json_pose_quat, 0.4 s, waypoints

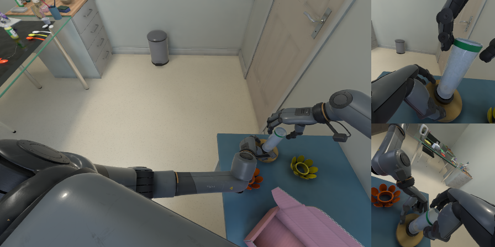R 569 -148 158, 1 0 -100, 6 100 0, 47, tips 17 15 124, 26 79 125, 6 79 125, -15 75 121. L 553 -122 28, 38 -61 -69, -81 -58 6, 43, tips 18 -5 124, 27 -84 125, 6 -45 67, -13 -42 59. Base. Head 25 55. Camera 112 31 700, 52 24 -82, 42 -91 0
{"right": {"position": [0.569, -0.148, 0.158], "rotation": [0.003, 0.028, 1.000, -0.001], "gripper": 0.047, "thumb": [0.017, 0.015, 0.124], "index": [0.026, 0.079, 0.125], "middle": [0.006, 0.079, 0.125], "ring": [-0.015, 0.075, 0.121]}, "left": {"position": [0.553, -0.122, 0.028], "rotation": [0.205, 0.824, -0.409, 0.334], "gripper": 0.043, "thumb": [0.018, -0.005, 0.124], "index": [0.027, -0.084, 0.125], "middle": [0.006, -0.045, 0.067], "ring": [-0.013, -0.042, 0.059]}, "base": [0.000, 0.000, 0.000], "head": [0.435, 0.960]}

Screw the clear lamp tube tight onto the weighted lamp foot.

{"right": {"position": [0.570, -0.148, 0.156], "rotation": [-0.002, -0.359, 0.934, 0.000], "gripper": 0.052, "thumb": [0.017, 0.012, 0.123], "index": [0.027, 0.081, 0.125], "middle": [0.006, 0.082, 0.125], "ring": [-0.016, 0.081, 0.121]}, "left": {"position": [0.553, -0.119, 0.014], "rotation": [0.208, 0.831, -0.405, 0.320], "gripper": 0.028, "thumb": [0.017, -0.012, 0.124], "index": [0.026, -0.078, 0.125]}}
